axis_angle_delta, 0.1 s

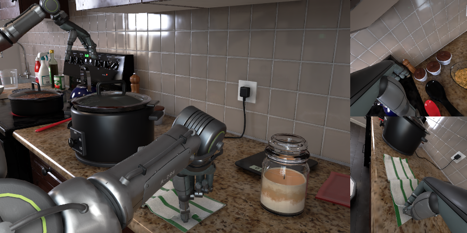R 464 -416 19, -2 -3 -100, 68 73 -4, 0, tips 18 47 149, 19 63 150, 8 52 82, -11 48 73, -25 47 66. L 688 496 307, 0 0 -100, -100 0 0, 114, tips 18 13 147, 25 -124 148, 5 -124 149, -15 -125 145, -33 -123 122. Camera 37 -846 403, 66 71 -26, 73 -68 0

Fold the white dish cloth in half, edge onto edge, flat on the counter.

right position: 0.8 -0.1 2.0; rotation: -0.23 0.15 -0.96 4.0; thumb: 0.1 1.5 -0.5; index: 0.2 -1.3 -0.4; middle: 0.0 0.0 -0.4; ring: 0.0 0.1 -0.3; little: 0.0 0.0 -0.3
left position: 0.0 0.0 0.0; rotation: 0.23 -0.88 -0.42 0.1
